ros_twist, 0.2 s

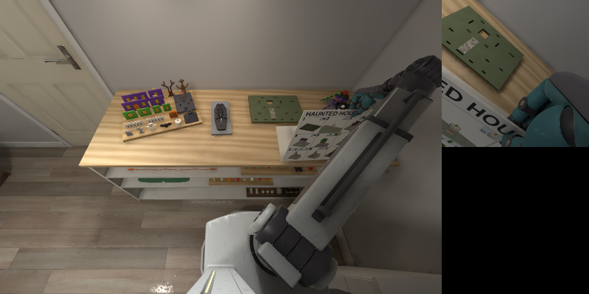R 497 -359 315, -19 0 -98, 98 3 -19, 0, tips 15 41 122, 24 53 121, 7 54 123, -8 29 64, -17 31 57. Base. Head 0 57. Camera 23 170 800, 54 0 -84, 0 -100 0

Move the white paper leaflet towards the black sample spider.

twist: {linear: {x: -0.009, y: -0.100, z: 0.001}, angular: {x: 0.00, y: 0.00, z: 0.00}}
gripper: {position: 0.000}
thumb: {thumb_x: 0.000, thumb_y: 0.000, thumb_z: 0.000}
index: {index_x: 0.000, index_y: 0.000, index_z: 0.000}
middle: {middle_x: 0.000, middle_y: 0.000, middle_z: 0.000}
ring: {ring_x: 0.000, ring_y: 0.000, ring_z: 0.000}
little: {little_x: 0.000, little_y: 0.000, little_z: 0.000}
cmd_vel: {linear: {x: 0.000, y: 0.000}, angular: {z: 0.00}}
head: {pan: 0.00, tilt: 0.00}
